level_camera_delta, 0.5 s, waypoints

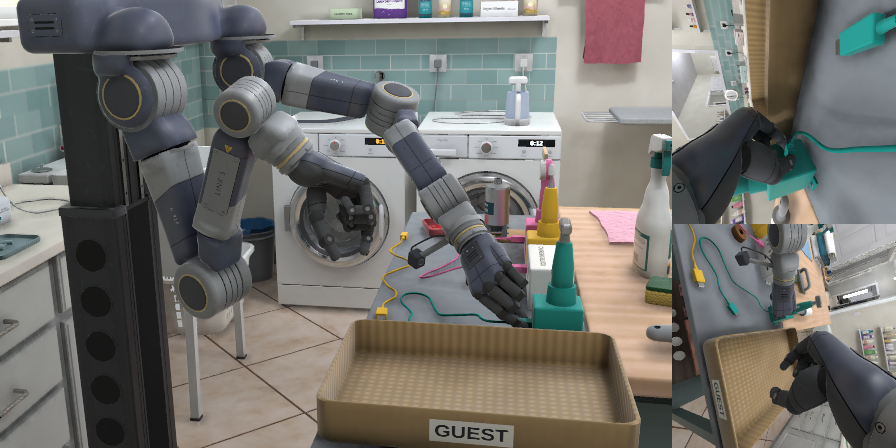R 11 323 1039, 18 90 -39, 90 0 43, 16, tips 15 25 124, 15 69 125, 6 43 74, -10 40 66, -22 39 60. L 275 473 1138, 70 69 -19, 28 -2 96, 0, tips 18 -37 123, 17 -60 126, 7 -45 63, -10 -43 55, -22 -42 51. Base. Camera 517, -1 27 96, 100 2 0

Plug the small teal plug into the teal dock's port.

R502501500500500500501t500501500i500500500m500500500r500500499l500500500 L511502504501498499499t501476490i503529486m500500500r500500500l500500500
